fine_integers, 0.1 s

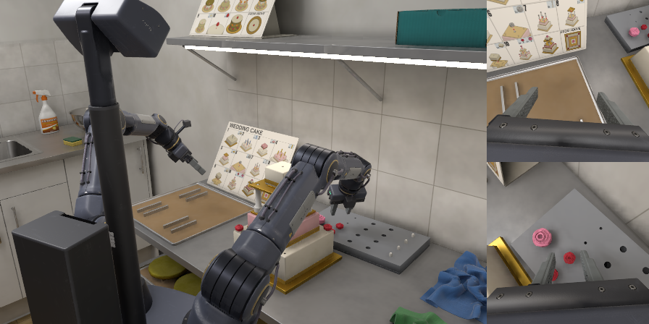R 740 -212 100, 40 30 -87, 59 -80 0, 42. L 671 310 205, 49 -42 -77, -65 -76 0, 100. Base. Camera -573 -590 749, 82 47 -33, 48 -87 -3
73959,-21223,10010,-27415,-9019,-7297,4189,67115,31042,20466,25751,-9579,9395,10034,0,0,0

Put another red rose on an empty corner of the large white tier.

74239,-21341,8242,-27328,-9214,-7289,4189,67081,31018,20498,25745,-9580,9394,10034,6,17,1
